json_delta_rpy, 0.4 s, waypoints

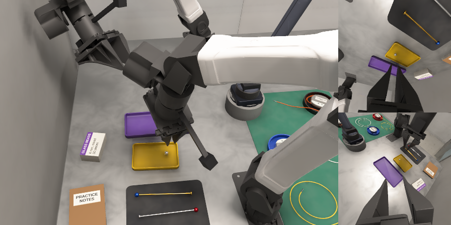R 305 -43 159, -41 65 -64, 58 73 36, 40. L 227 150 85, 9 -38 -92, 96 27 -2, 15. Camera 303 583 635, -11 -68 -72, -99 16 0

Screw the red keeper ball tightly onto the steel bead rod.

{"right": {"position": {"x": -0.2, "y": 0.1, "z": 0.0}}, "left": {"position": {"x": -2.2, "y": 3.2, "z": 15.2}, "rotation": {"roll": 6.8, "pitch": 1.2, "yaw": -1.1}}}
